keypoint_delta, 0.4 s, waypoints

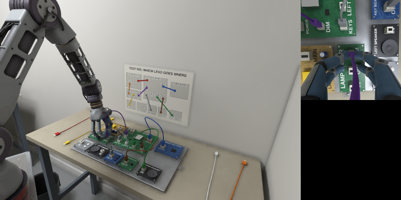R -224 488 765, 22 96 -15, -49 -2 -87, 6, tips 19 -9 144, 18 13 145, -18 24 146, -18 -25 146. Base. Camera 531, 1 35 94, 100 -3 0

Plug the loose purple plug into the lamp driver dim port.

R501499499493500496499501505t500528482i500457470m500500500r500501500 B500500500
